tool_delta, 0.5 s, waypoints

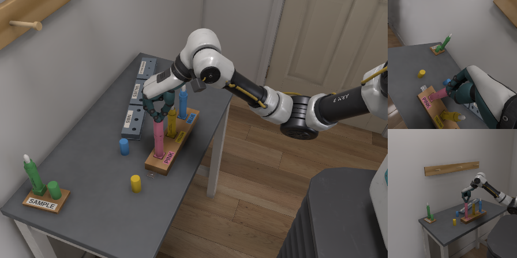R -58 650 691, 0 100 0, -100 0 -7, 0, tips 15 43 123, 24 49 125, 6 49 125, -10 40 59, -21 40 54. Base. Camera 833, 4 71 71, 100 -5 0

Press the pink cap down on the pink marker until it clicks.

R501496518500500500500t501510497i499496498m500495497r499502497l500501497 B500500500
